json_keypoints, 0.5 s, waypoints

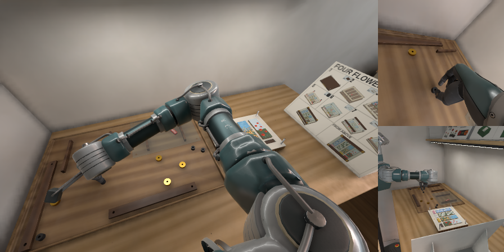R 501 59 46, 0 0 -100, 95 32 0, 3, tips 16 35 123, 16 61 124, 6 43 71, -10 40 63, -21 39 57. Base. Head -38 46. Camera 117 -52 559, 55 -43 -72, -61 -79 0
{"arm": {"points": [501.5, 58.3, 165.5, 490.5, 55.0, 45.5, 512.1, 62.3, 45.5], "thumb": [15.8, 34.6, 123.0], "index": [15.9, 61.5, 123.7], "middle": [6.3, 43.2, 71.3], "ring": [-9.5, 40.1, 63.4], "little": [-21.0, 39.3, 57.1]}, "base": [0.0, 0.0, 0.000], "head": [-0.662, 0.804]}

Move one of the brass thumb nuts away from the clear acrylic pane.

{"arm": {"points": [502.0, 55.7, 173.5, 486.3, 50.6, 53.5, 517.1, 61.1, 53.5], "thumb": [15.2, 27.2, 124.9], "index": [14.8, 66.7, 125.1], "middle": [6.1, 43.4, 74.0], "ring": [-9.6, 40.1, 66.3], "little": [-21.3, 39.0, 59.8]}, "base": [-0.5, -0.5, 0.000]}
